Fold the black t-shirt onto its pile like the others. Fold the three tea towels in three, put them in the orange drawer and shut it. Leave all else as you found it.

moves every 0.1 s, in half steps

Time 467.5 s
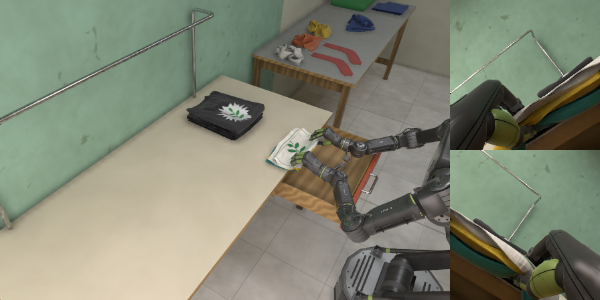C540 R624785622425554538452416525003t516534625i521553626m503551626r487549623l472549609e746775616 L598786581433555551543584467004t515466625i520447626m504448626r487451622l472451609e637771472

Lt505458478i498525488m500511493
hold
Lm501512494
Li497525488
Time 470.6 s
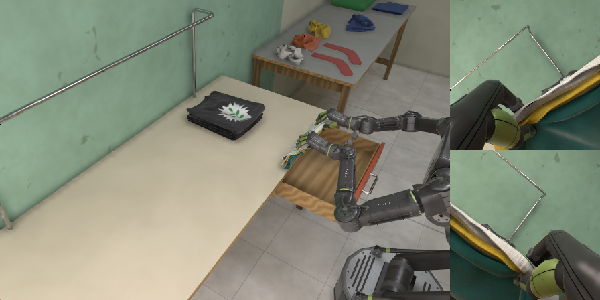C540 R627760621435568534439427531003t516534625i522552626m503551626r487549623l472549609e742759628 L601760580442568544554573459003t517466625i521447626m508448626r487451622l472451609e628759473

R539484486 L539484486
R542494486 L542496486e504504502
R543502488 L544502489e506508503
R540510490 L540512490e508514503
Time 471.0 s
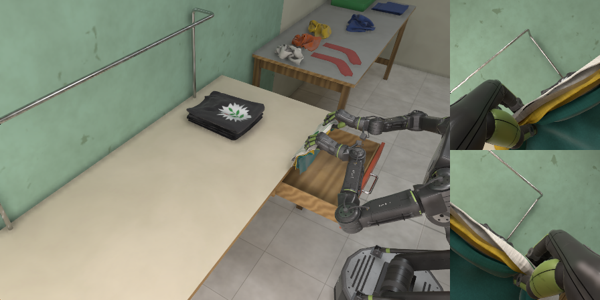C540 R636759618435568534439427531003t516534625i522552626m503551626r487549623l472549609e749758629 L610760578442568544554573459003t517466625i521447626m508448626r487451622l472451609e629760473

R534520493 L534522493e511518503
R527530497 L527530497e513520502
R518538499 L518538499e514520501
R511544501 L510546502e516520499
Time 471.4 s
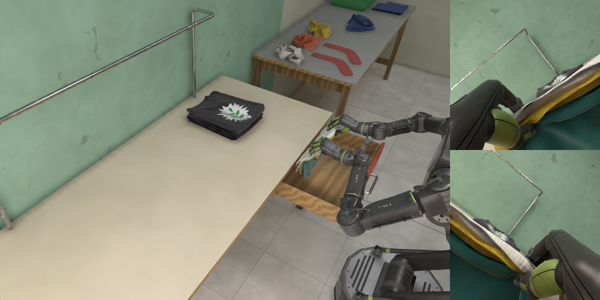C540 R641767618435568534439427531003t516534625i522552626m503551626r487549623l472549609e756760629 L615768577442568544554573459003t517466625i521447626m508448626r487451622l472451609e631764473

R506546503 L506546503e514518498
R501548504 L503548503e513518499
R499548501 L500548503e513518499
R496544501 L496546501e511516498
